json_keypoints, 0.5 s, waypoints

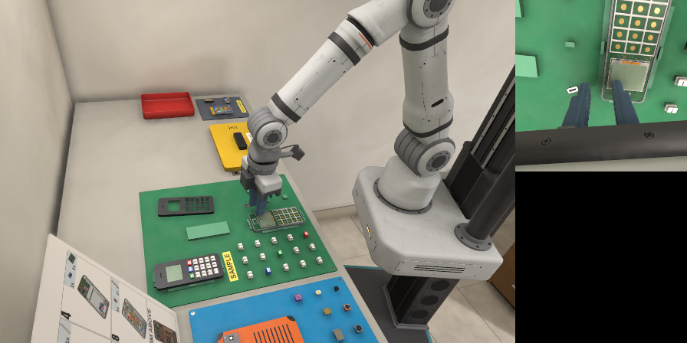R 480 132 31, 0 0 -100, -47 88 0, 24. Camera 533 767 645, -5 -78 -62, -100 -1 9
{"arm": {"points": [480.0, 132.0, 151.2, 490.7, 112.8, 31.2, 469.8, 151.6, 31.2]}}

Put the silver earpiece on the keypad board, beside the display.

{"arm": {"points": [505.6, 105.2, 140.1, 520.5, 88.3, 20.3, 492.3, 121.1, 19.9]}}
